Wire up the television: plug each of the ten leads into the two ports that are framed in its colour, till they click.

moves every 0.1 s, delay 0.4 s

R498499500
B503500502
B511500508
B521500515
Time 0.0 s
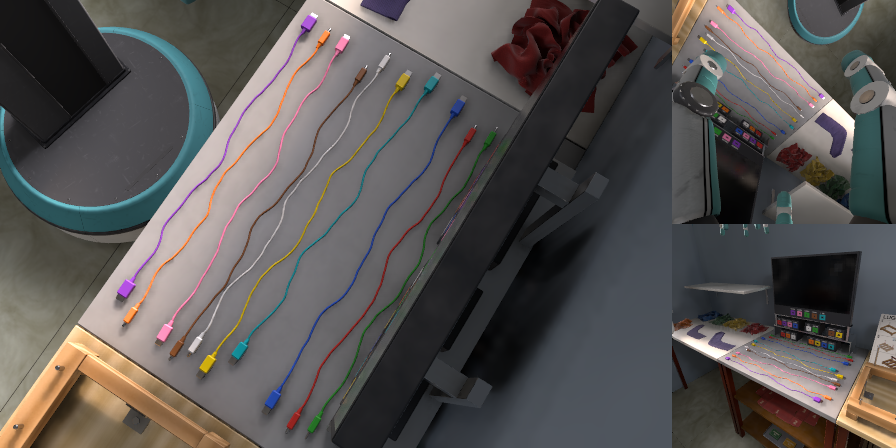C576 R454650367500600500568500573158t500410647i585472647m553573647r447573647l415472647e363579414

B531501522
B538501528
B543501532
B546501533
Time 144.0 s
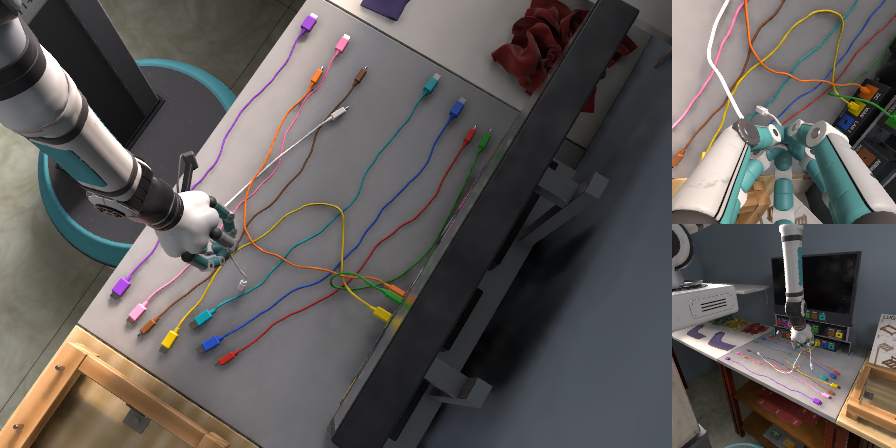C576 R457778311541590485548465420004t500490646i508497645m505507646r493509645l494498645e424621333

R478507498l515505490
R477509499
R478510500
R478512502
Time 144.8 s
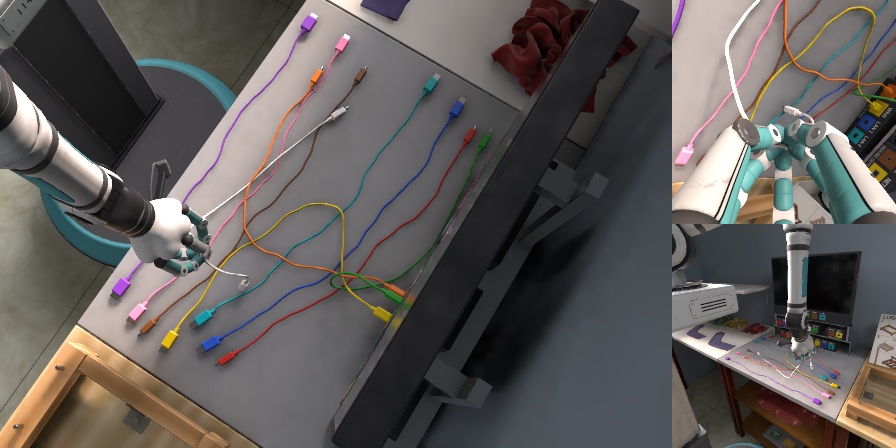C576 R442786309541590485548465420004t500490645i508497645m505507646r493509645l494498645e414628324

R485521504
R486523504
R487524504
R489524503
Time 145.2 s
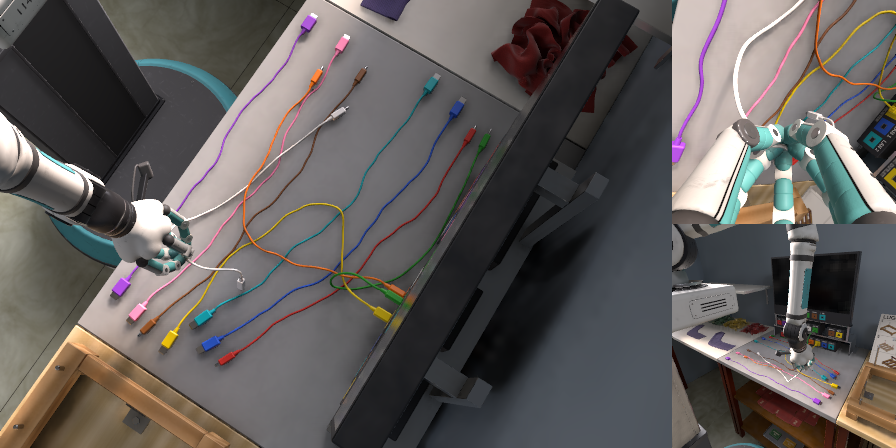C576 R434794311541590485548465420004t500490646i508497645m505507646r493509645l494498645e409636318

R491521502
R493516502
R496509501
hold
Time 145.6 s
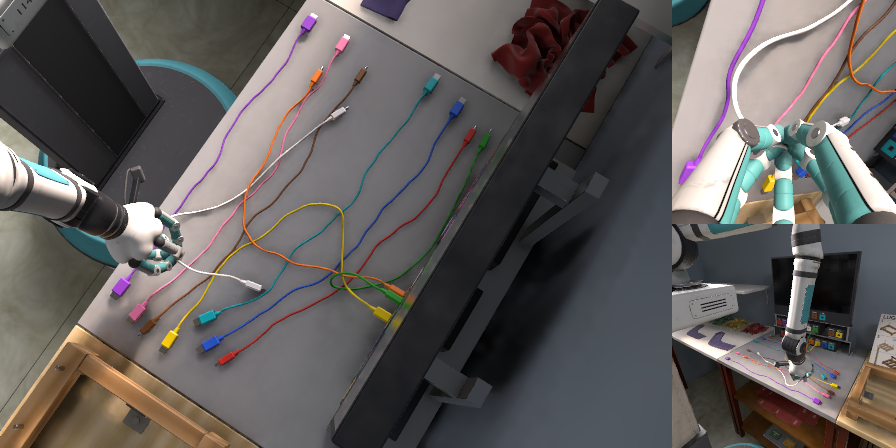C576 R429805312541590485548465420004t500490646i508497645m505507646r493509645l494498645e404647314

R500499501
hold
hold
Rt500505496i492503494m495492493r506493494l508502494
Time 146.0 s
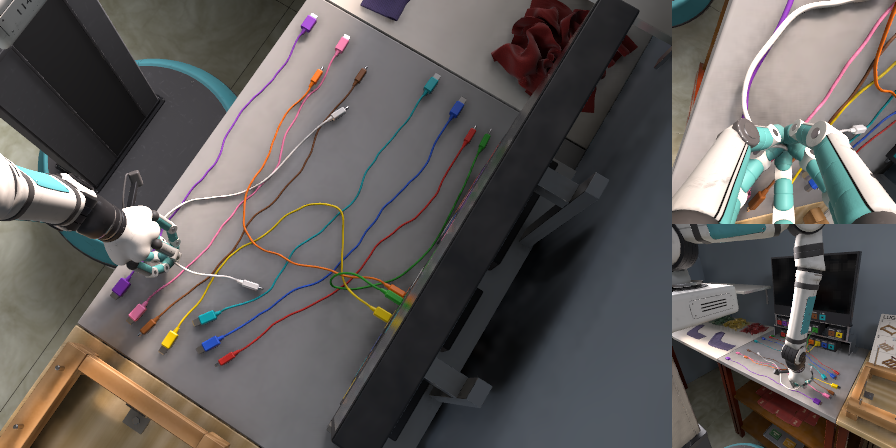C576 R427810312541590485548465420004t500490646i508497645m505507646r493509645l494498645e403652312

Rt500495499i504499499m503503498r499503499l494498499
Rt500488501i513496501m509511501r494510501l484495502
Rt500488502i513496502m509512502r493511502l483495503
Rm507511502r494509502
Rt500497500i505499501m503505501r497504501l494498501
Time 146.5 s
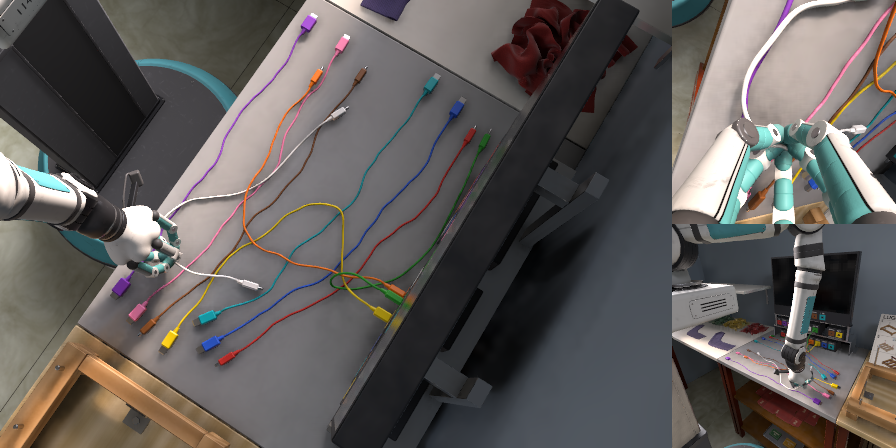C576 R427810312541590485548465420007t500488645i510496645m506508645r492510645l493498644e403652313

Rm501501500r500501500l499499500
hold
hold
hold
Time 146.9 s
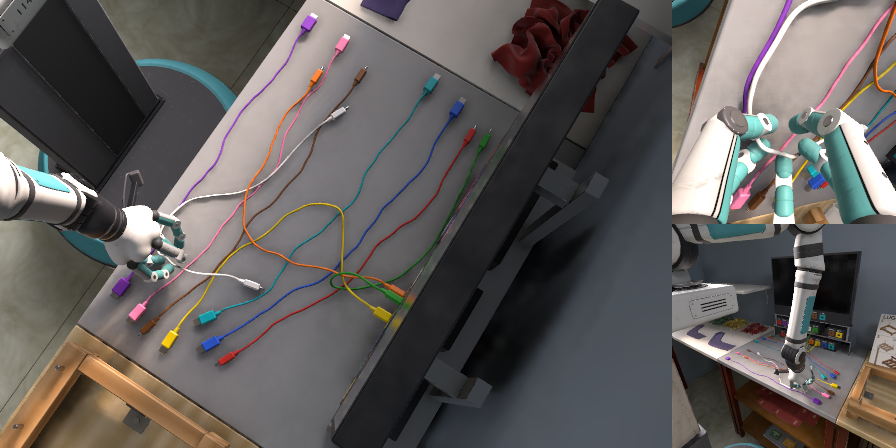C576 R427810312541590485548465420033t500476647i522492647m514520647r485520647l477493647e403652313

hold
hold
hold
hold
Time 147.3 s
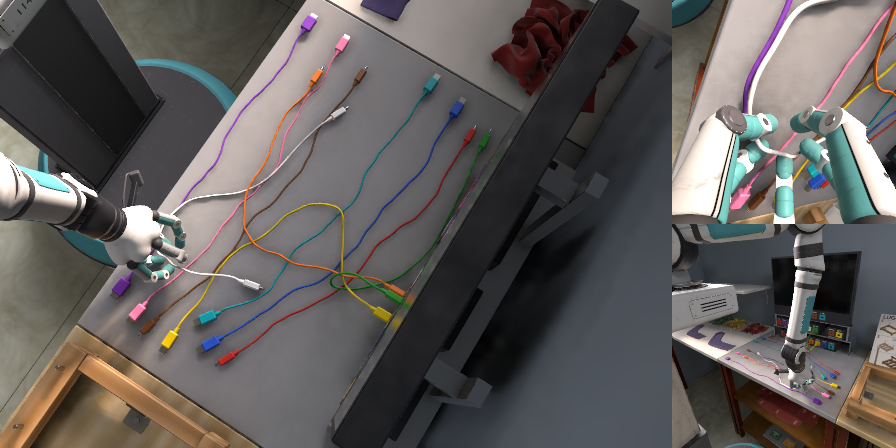C576 R427810312541590485548465420033t500476646i523493647m515520647r486520647l477492647e403652313

hold
R500498501
R500492501
R501485500500499499500
R504480499499499498500
R507478497499499497500
R512480495499498496500
R517483493498498495500
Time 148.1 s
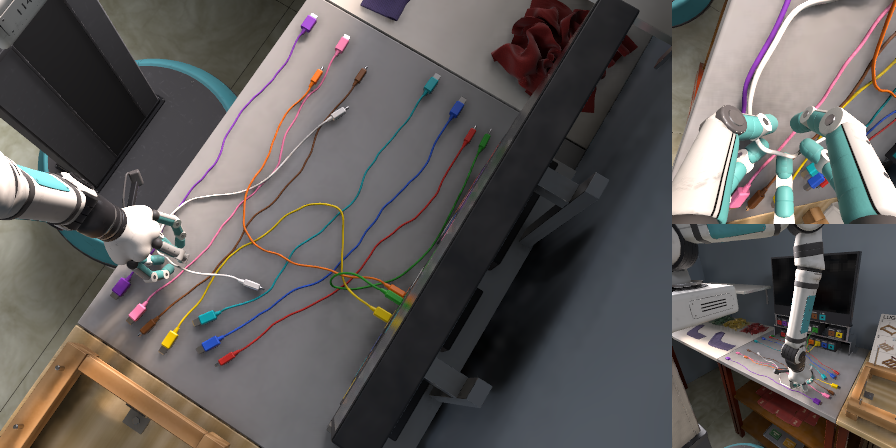C576 R427807312541590485548465420033t500476646i523493647m515520647r486520647l477492647e403649313

R520488492498498494500
R521492491498497494500
R521495490498497494500
R521497490498497494500t500498500i502499500m501501500r499501500l498500500
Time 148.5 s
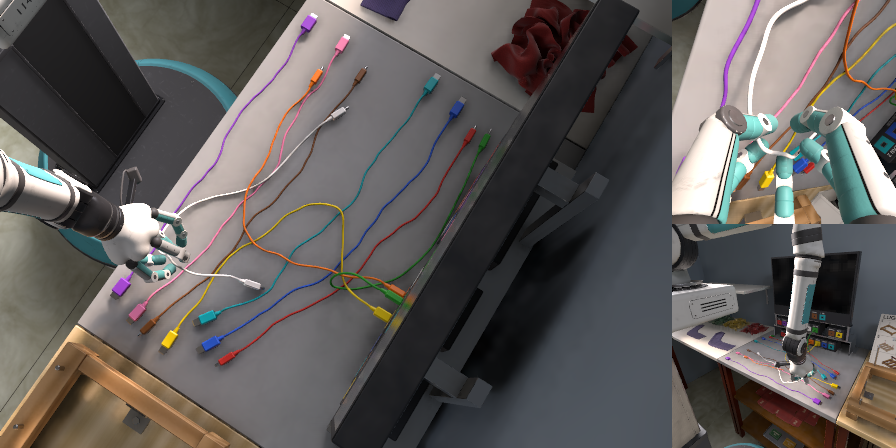C576 R432799310546588485548461422033t500476646i523493647m515520647r486520647l477492647e404642315

R522499490498497494500t500497500m501502500
R521501490498498495500i502499500
R519503490r499501500
R516504491499500498500
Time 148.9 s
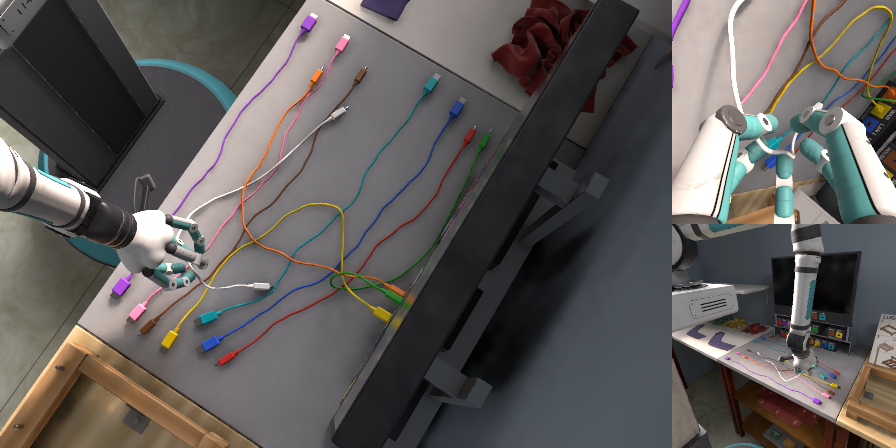C576 R441796306554583484548455425033t500476646i523493647m515520647r486520647l477492647e408642316

R509503495
hold
R499499501
hold
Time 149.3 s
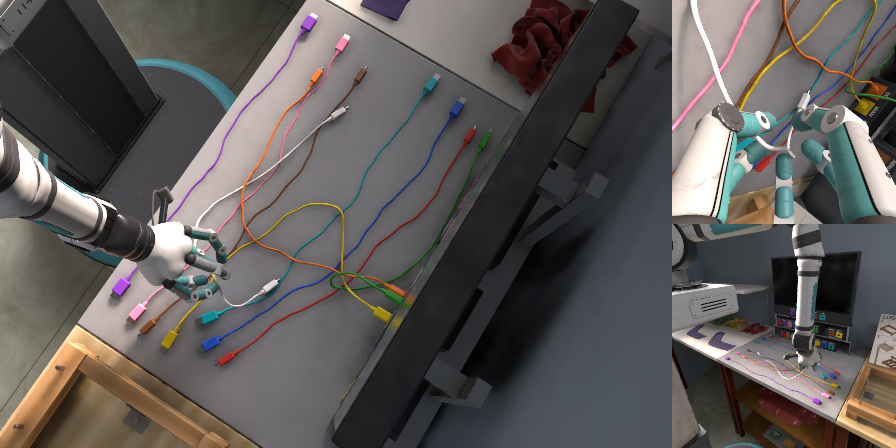C576 R451797302559579484547451427037t500474646i525492647m516521647r485521647l475492647e412646316

hold
hold
hold
hold
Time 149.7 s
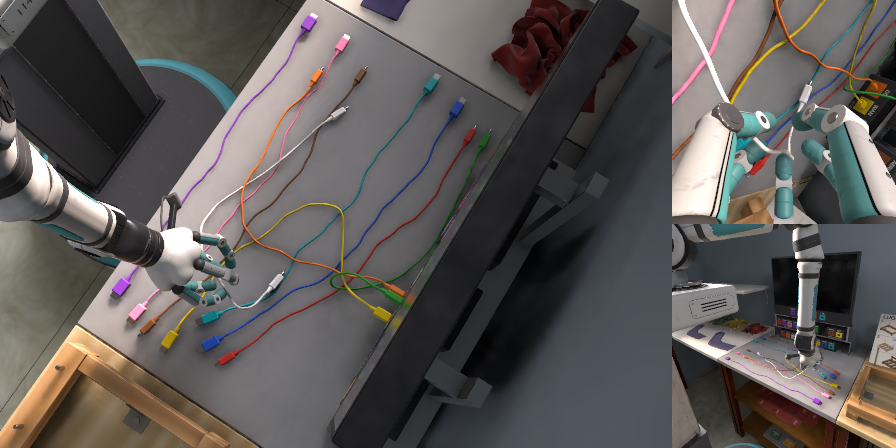C576 R452797300560579484546450427037t500474646i525492647m516522647r484521647l475492647e413646316

hold
hold
hold
hold
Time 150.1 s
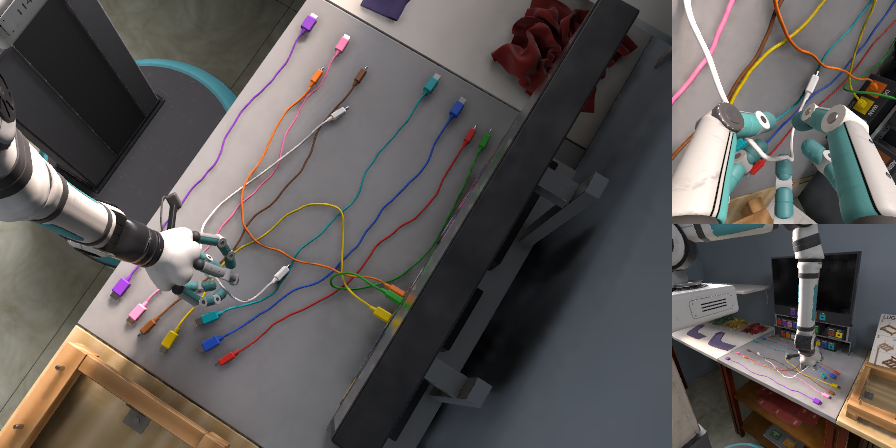C576 R452797300560579484546450427037t500474646i525492647m516522647r484521647l475492647e413646316

hold
hold
hold
hold
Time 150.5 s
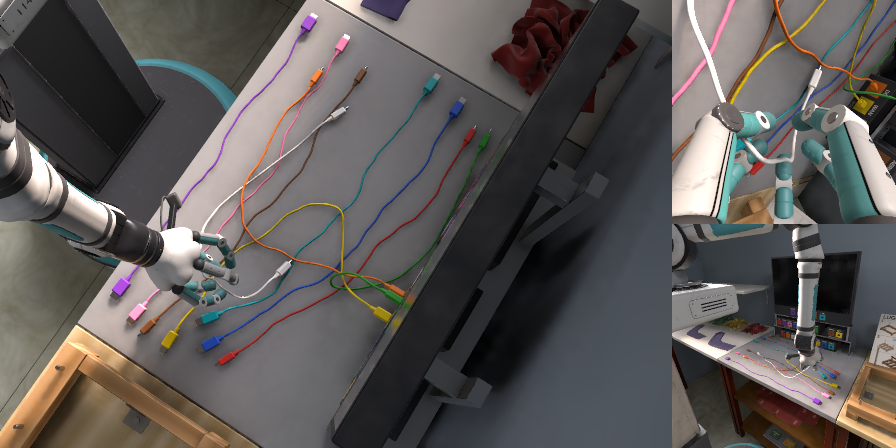C576 R452798301559579484546450427037t500474646i525492647m516522647r484521647l475492647e413646316

R492499500501500502500
R485499500502500505500
R480499501502501506500
R477499502502502507500
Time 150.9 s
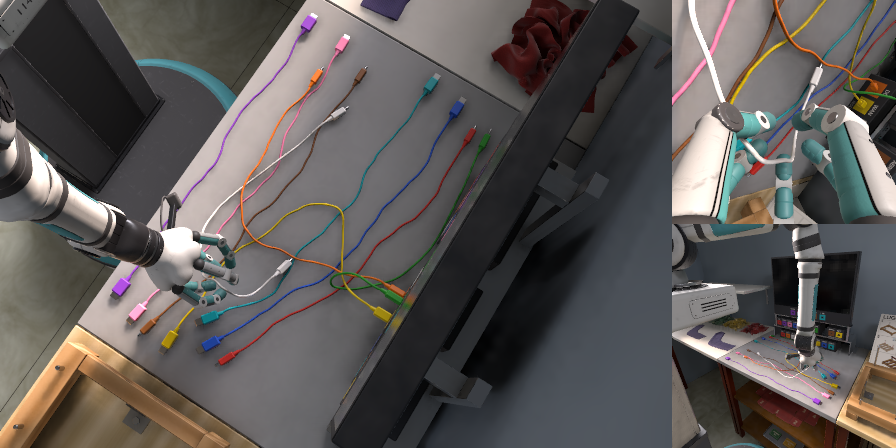C576 R452798301559579484546450427037t500474646i525492647m516522647r484521647l475492647e413646316

R477500503502502508500
R479500503502502508500
R482501504503501508500
R484502505503501509500
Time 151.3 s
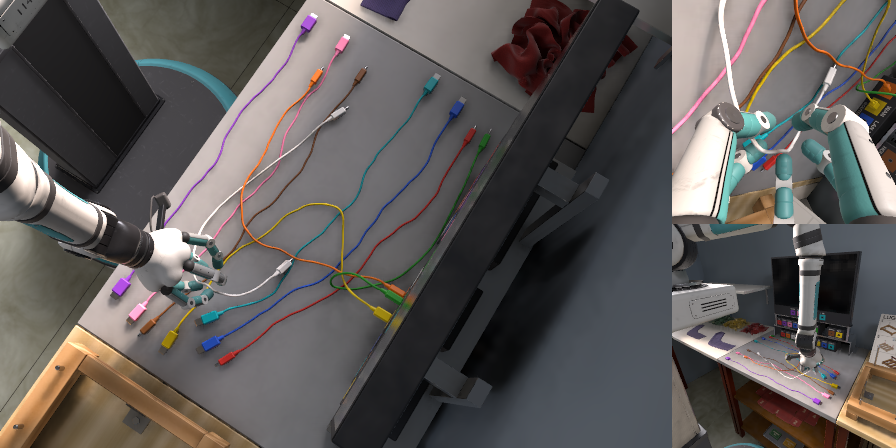C576 R444798301552584485549456425037t500474646i525492647m516522647r484521647l475492647e409643316

R485503507502502509500
R488503508502502508500
R490504509503501508500
R491505510503501508500
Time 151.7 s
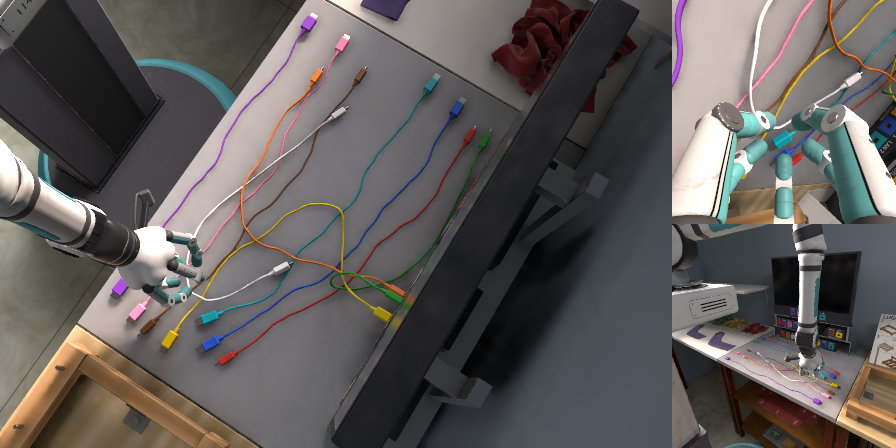C576 R436799302541590488553465422037t500474646i525492647m516522647r484521647l475492647e408641316

R492508510503502508500
R493510510503502508500t500498500i502500500m501501500r499502500l498499500
R494512509503501508500t500495500i505499500m503504500r497504500l494498500
R494515509502501508500t500491500i508497500m505507500r495507500l491497500
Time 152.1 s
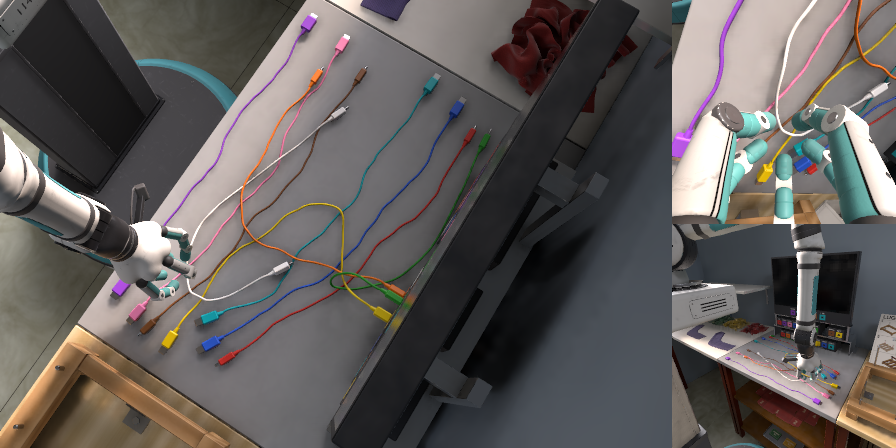C576 R431801305530595491554475420037t500474646i525492647m516522647r484521647l475492647e410640317

R496516507502501507500t500490500i510497500m506509500r494509500l490496500
R498515505502500505500t500490500i511496500m507509500r493509500l489496500
R498509503
R498502501500500501500l496499500
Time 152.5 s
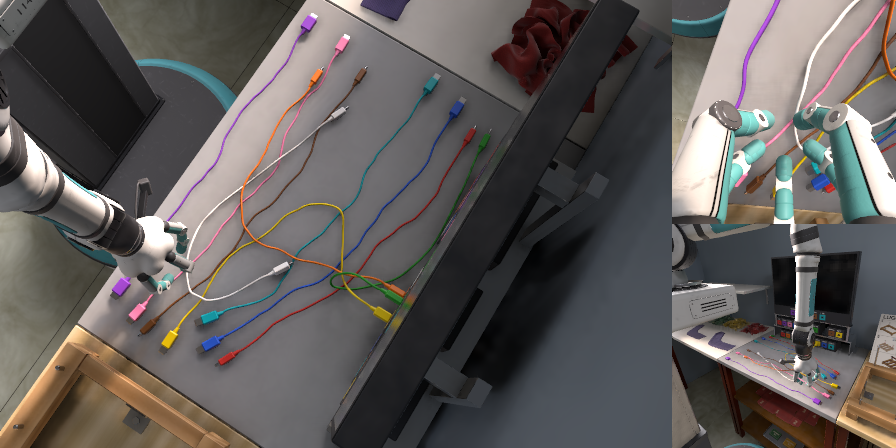C576 R428807309518598494555485418046t500468646i529491647m518525647r482525647l471491647e415644318

hold
R499499500
hold
R499499500
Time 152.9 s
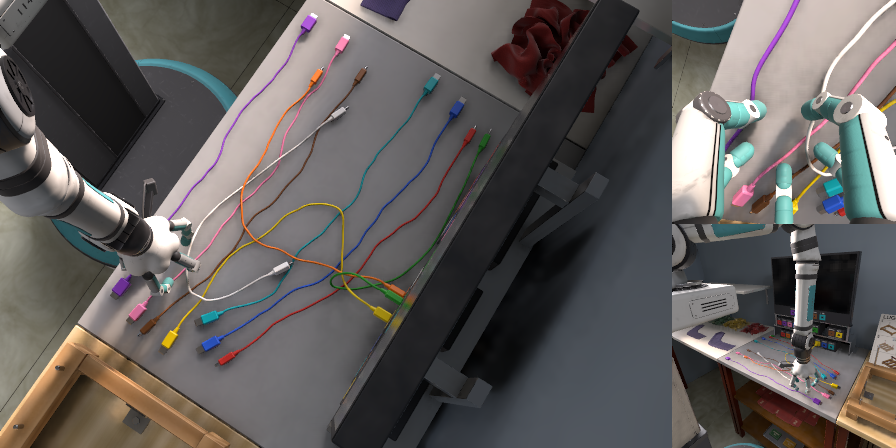C576 R427811311513599496556489418067t500459646i539487647m525533647r475533647l460487647e417647317

hold
R499498500
hold
R499499500
R499499500
R499499500
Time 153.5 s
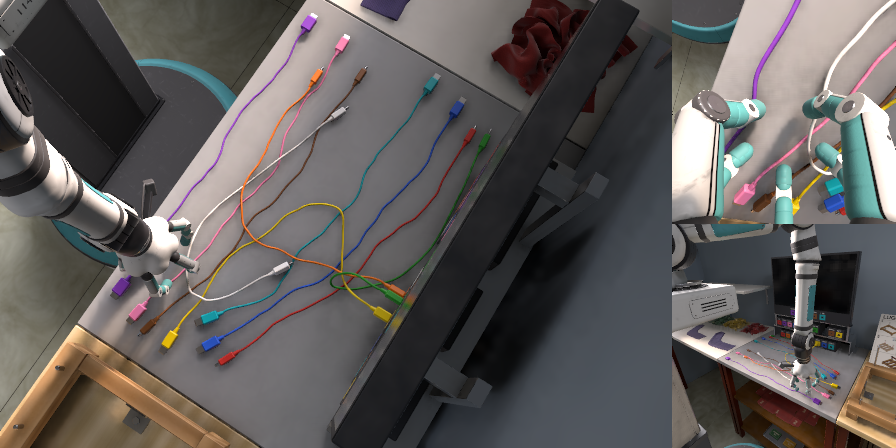C576 R427811310513599496556489418068t500459646i540487647m525534647r475534647l460487647e416647317

R499499500
R499499500
hold
hold
hold
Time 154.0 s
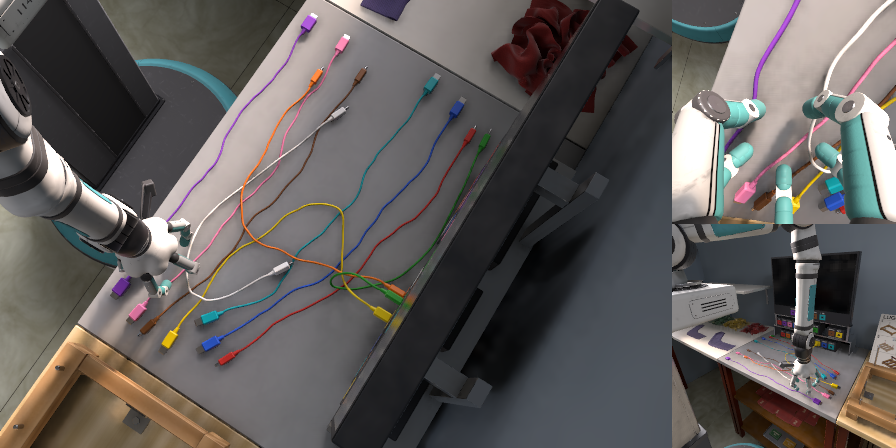C576 R426811310513599496555489418068t500459646i540487647m525534647r475534647l460487647e416647317

R501491500
R502482500500498499500
R506476500499495497500
R510475499498493495500t500501500i498501500m499498500r501499500l502501500
R514478498498492494500t500505500i495502500m497496500r503496500l505502500
R515484498499490494500t500508500i492503500m495493500r505493500l509503500
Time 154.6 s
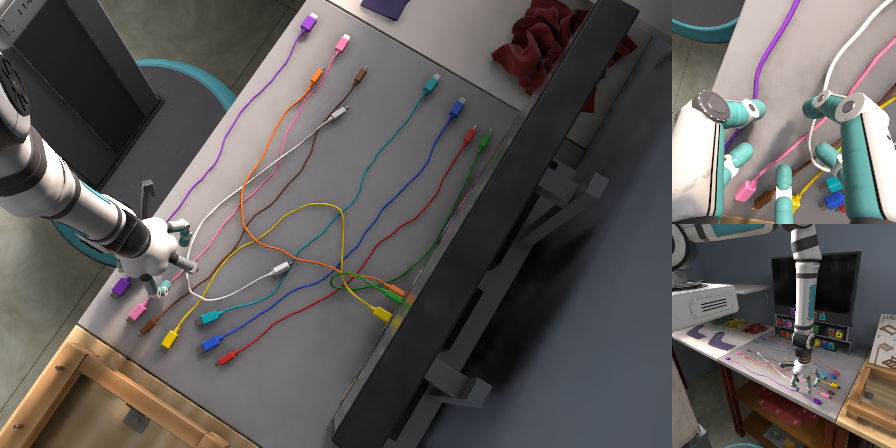C576 R427808309513599496556489418068t500459646i540487647m525534647r475534647l460487647e416643318

R515489497499490493500t500510500i490503500m493491500r507491500l510503500
R514492497499490493500t500510500i489503500m493491500r507491500l505502500
R514494496499490493500t500504500i495502500m496496500r503496500l506502500
R515495496499490493500t500502500m499499499l502501499
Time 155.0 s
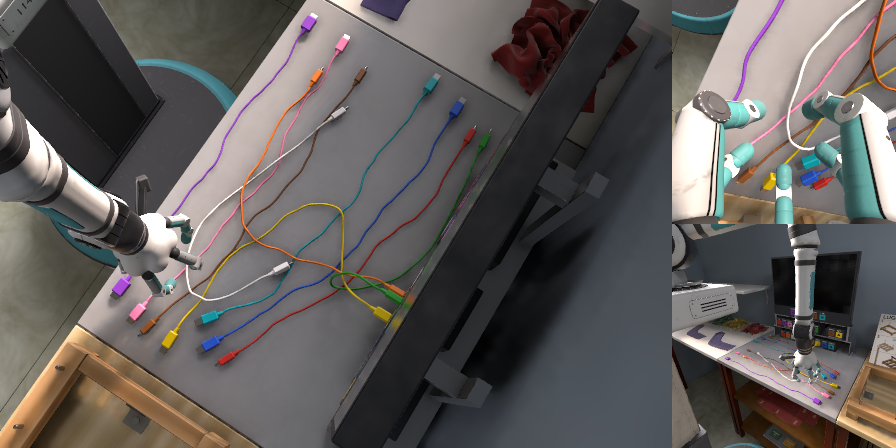C576 R432799309521598495563483425062t500462646i537488647m523531647r477532647l463488647e415636321

R515496497499490493500t500503499i495502498m496495498r504495498l508502498
R515497497500490493500t500501500i498500500m499498500r501499500l502500500
R515498497500490493500t500501500i497501499m499498499r502498499l502501499
R514499497500490493500t500506498i491503497m495493497r505493497l508503497
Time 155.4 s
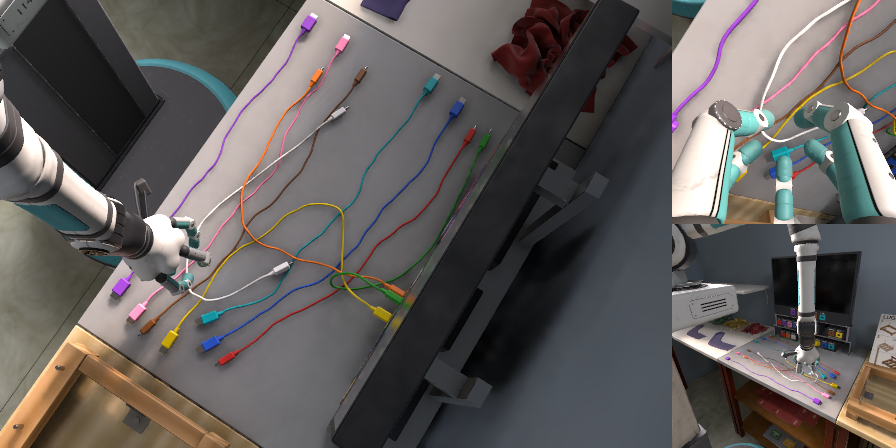C576 R439796307531595498572475435042t500471646i527491647m517523647r483523647l472491647e414635320

R515499496501490493500t500499500i499500500m500499500r500499500l500501500
R515499495501490493500t500504499i495502498m497495498r503495498l506502498
R515500496501490493500t500498501i505498502m503504502r497504502l496498502
R516500496501490493500t500499501
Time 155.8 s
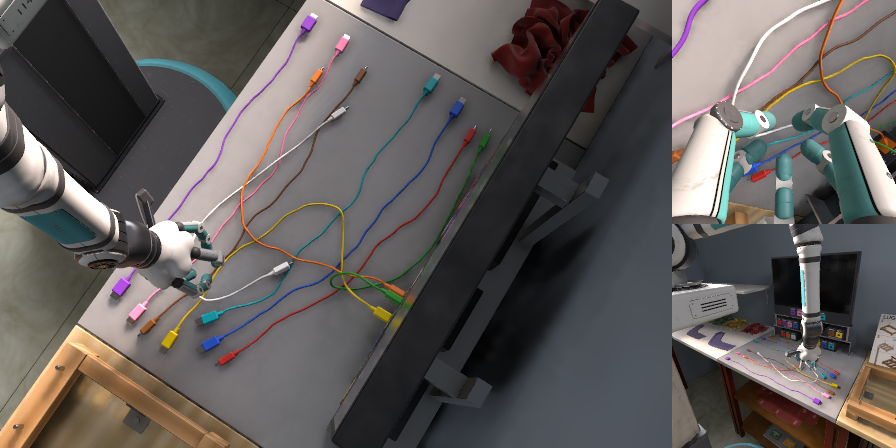C576 R446795306540591503578467447036t500473646i524492646m515520646r485521646l476492646e414637320

R517500495501490494500
R518501496502490494500
R519502496502490493500i501500500
R520503496502491493500
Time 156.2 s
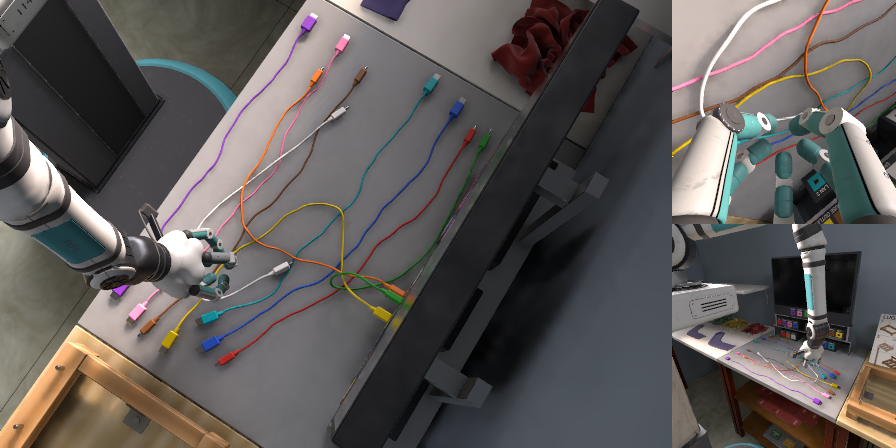C576 R453795304548587512582460459031t500475646i522493645m514518645r486519645l478493645e415642318

R520505496502493495500
R518506498501495497500
R511504500
R504500500500499499500
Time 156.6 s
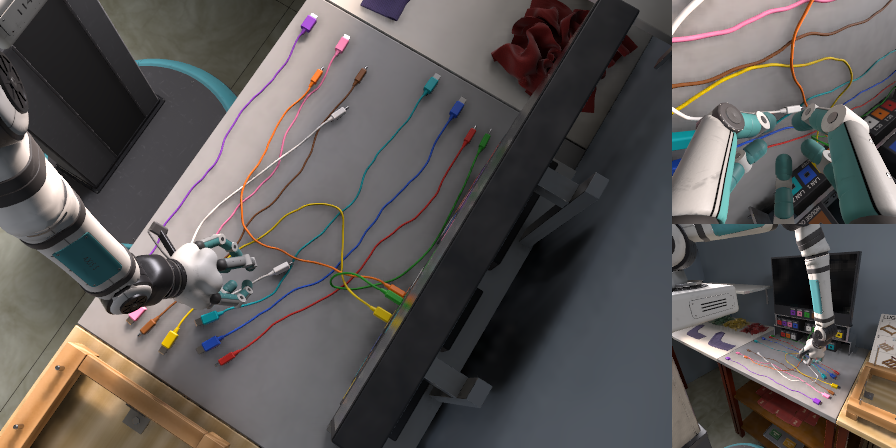C576 R462796302554581522583453470037t500474646i525492646m515521646r484521646l475492646e417648317

hold
hold
R503510505500499500500
R507521509500497500500
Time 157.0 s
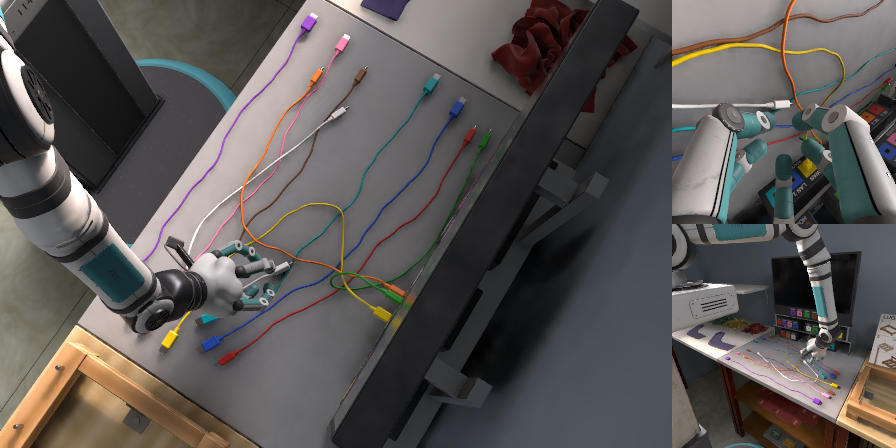C576 R468798301555579527583450475037t500474646i525492646m516521646r484521646l475492646e419653317

R508523509
R505520506499498500500
R503516504
R503512503
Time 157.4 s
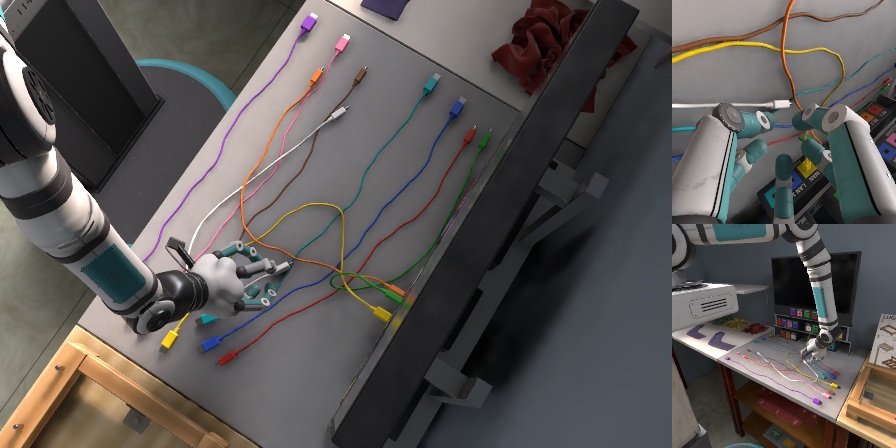C576 R469801302555579528583450476037t500474646i525492646m516521646r484521646l475492646e421657317

R505506503
R506502504
R507500505t500498501
R508500506
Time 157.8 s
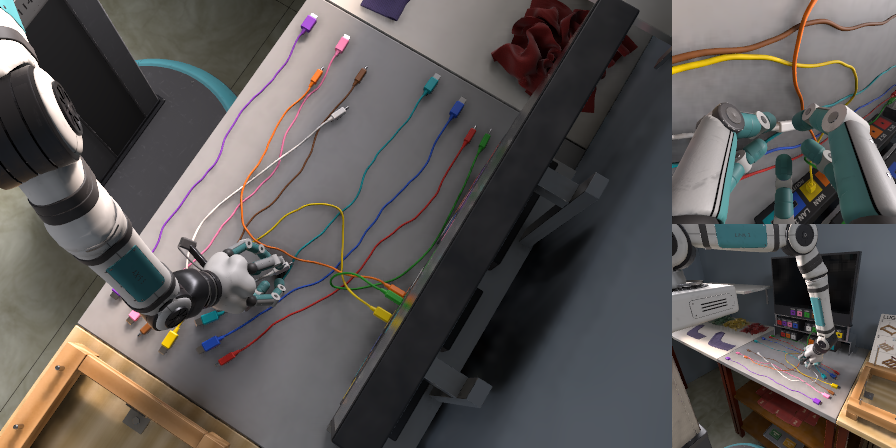C576 R472809304554579529584450479037t500474646i525492646m516521646r484521646l475492646e423665318

R509500506l499500500
R508500505t500497501
Rt500497502l498500501
R501500502t500496502
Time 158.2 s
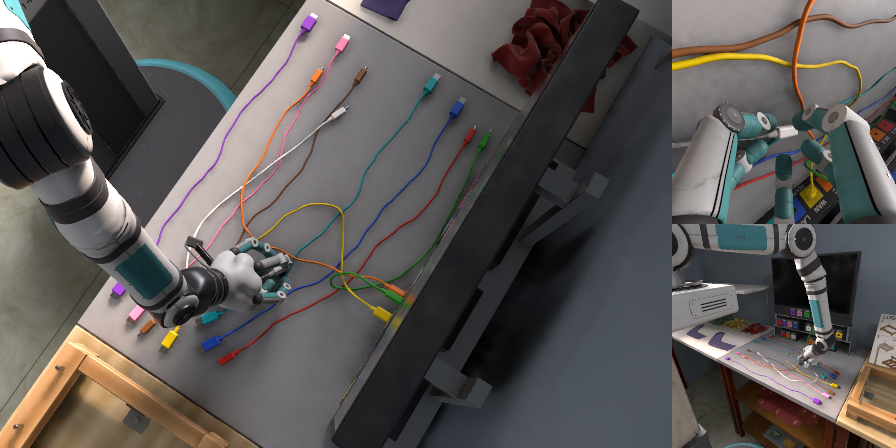C576 R474810306554579529584450479036t500475646i525492646m516521646r484521646l476492646e425665319

Rt500499501i499500500m499499500r501499500l500500501
Rt500503501i496501500m497497500r503496500l504501500
hold
Rt500504500i496502500m497496500r503496500l505501500
